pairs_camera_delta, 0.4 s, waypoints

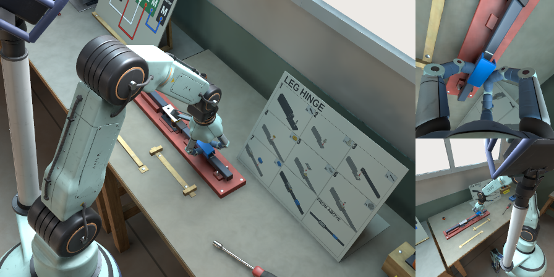R 1 23 1464, 6 53 85, 81 -53 27, 19, tips 0 -26 134, 7 12 127, -7 12 128. Base. Camera 1996, 1 -68 -74

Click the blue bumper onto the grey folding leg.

position x=+4 y=+4 z=+10 rotation rx=-8.3 ry=-5.7 rz=+4.1 grip=-14 thumb thumb_x=+0 thumb_y=+23 thumb_z=-16 index index_x=-12 index_y=-15 index_z=-13 middle middle_x=+12 middle_y=-15 middle_z=-14 | base forward=+0 left=+0 turn_left=+0.0
